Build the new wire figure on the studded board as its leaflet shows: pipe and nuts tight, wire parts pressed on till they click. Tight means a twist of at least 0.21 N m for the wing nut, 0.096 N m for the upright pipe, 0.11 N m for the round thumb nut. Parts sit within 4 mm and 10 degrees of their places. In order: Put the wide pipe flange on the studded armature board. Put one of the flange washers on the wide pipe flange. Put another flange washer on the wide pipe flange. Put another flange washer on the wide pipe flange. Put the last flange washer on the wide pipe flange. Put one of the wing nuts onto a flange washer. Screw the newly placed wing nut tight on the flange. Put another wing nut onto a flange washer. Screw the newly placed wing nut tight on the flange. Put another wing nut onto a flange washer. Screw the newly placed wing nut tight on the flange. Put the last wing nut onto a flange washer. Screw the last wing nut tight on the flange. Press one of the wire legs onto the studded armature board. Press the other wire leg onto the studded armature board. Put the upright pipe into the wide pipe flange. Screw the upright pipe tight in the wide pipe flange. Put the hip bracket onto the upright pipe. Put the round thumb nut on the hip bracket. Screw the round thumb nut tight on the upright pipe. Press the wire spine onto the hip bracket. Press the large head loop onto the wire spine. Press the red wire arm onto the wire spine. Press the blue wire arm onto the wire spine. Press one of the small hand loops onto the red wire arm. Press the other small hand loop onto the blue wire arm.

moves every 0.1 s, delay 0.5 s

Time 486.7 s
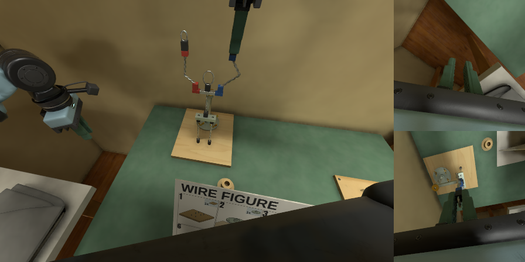C552 R520539335500600500481500402011e584509301 L412597322500600500533500406017e371540257 E490552

R500499500
hold
hold
R500499500500499501513
hold
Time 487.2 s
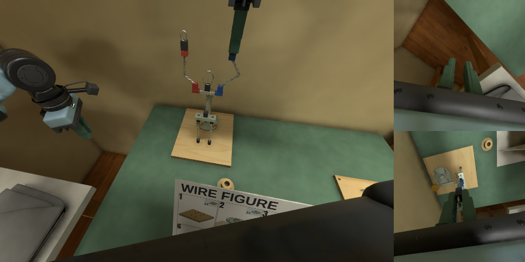C552 R519539335500600500481500402011e584509301 L412597322500600500533500406017e371540257 E490552

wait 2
R500495500
R500487500
R505485499
R514490497
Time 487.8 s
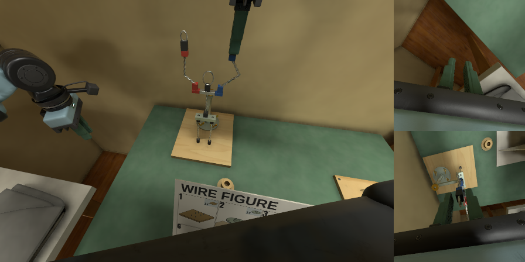C552 R519539335500600500481500402024e584509301 L412597322500600500533500406017e371540257 E490552

R525496496
R533499494e529501490
R538504493
R540511492
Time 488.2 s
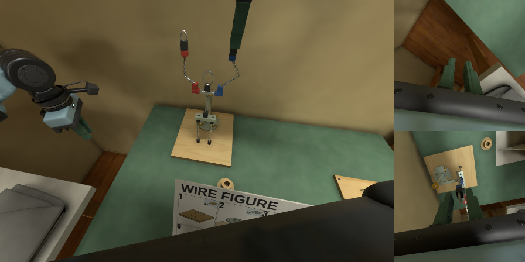C552 R520535335499600500481500402024e583508301 L412597322500600500533500406017e371540257 E490552

R540517493
R539518493
R535516494
R528513495
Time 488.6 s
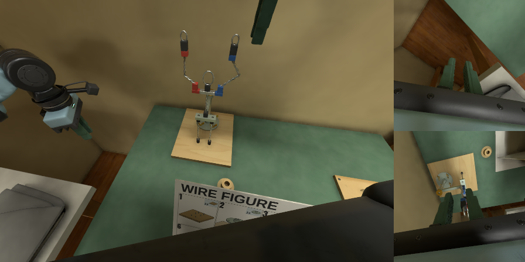C552 R531533333499600500481500402024e591508298 L412597322500600500533500406017e371540257 E490552

R519510496
R510505498
R504502500
hold
